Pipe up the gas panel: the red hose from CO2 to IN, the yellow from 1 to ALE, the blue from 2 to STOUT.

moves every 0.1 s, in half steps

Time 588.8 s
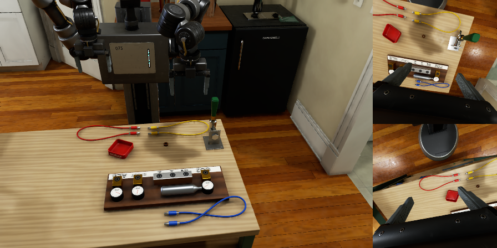C539 R406645523500600500600500506110e349564559 L504640472500600500600500506110e509581536

hold
R500496500 L500496500
R500488500e500488500 L500488500e500488500
R500476500e500476500 L500476500e502476500
R500464502e500464498 L500464502e504462501
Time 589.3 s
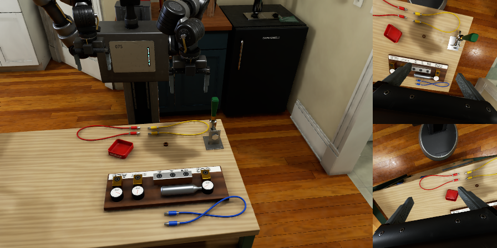C539 R406642523500600500600500506110e349561559 L504637472500600500600500506110e508579536

R500454502e500458502 L502454502e496458499
R500444500e501452506 L500444500e486456499
R500446500e501454504 L500446500e486456499
R500452500e502454502 L498450500e494456499
R500458500e500456500 L500456500e500456500
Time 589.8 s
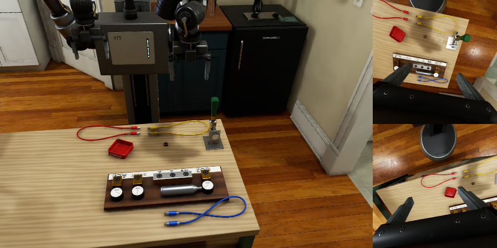C539 R406629523500600500600500506110e349550560 L504624473500600500600500506110e506568536

R500456500e500456500 L500456500e500456500
R500458500e498456498 L500458500e502456500
R500458500e500456498 L500458500e502456500
R500456500e500456500 L500456500e500456500
R500454500e500456502 L500454500e500456500
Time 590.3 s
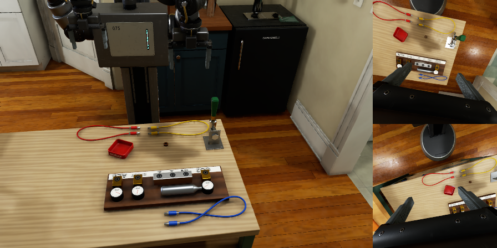C539 R406618523500600500600500506110e350539560 L504613472500600500600500506110e507556536

R500454500e500456500 L500454500e500456500
R500456500e500456500 L500456500e500456500
R500458500e500456498 L500458500e502456500
R500458500e500456500 L500458500e502454500
R500456502e500456500 L500456500e500456500
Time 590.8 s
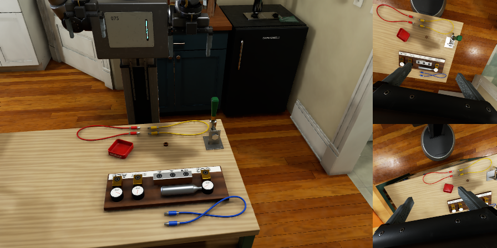C539 R406607523500600500600500506110e350527560 L504601472500600500600500506110e507545536

R500456502e500456500 L502454500e498458500
R500456500e500456498 L500456500e502454500
R500464500e499458494 L500464500e512454501
R500474500e499466494 L500474500e516464500
hold
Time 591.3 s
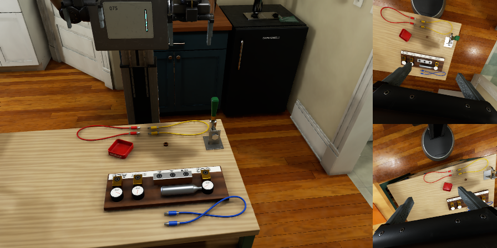C539 R406598523500600500600500506110e349517559 L504592472500600500600500506110e508534536

hold
hold
hold
hold
hold
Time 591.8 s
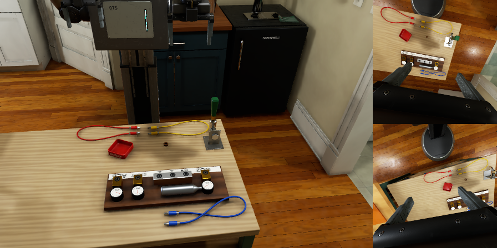C539 R406598523500600500600500506110e349516559 L504593472500600500600500506110e509534536

B500500497
B500500487
B500500470
L494498501 B500500454
R492500501 L490498500 B500500443
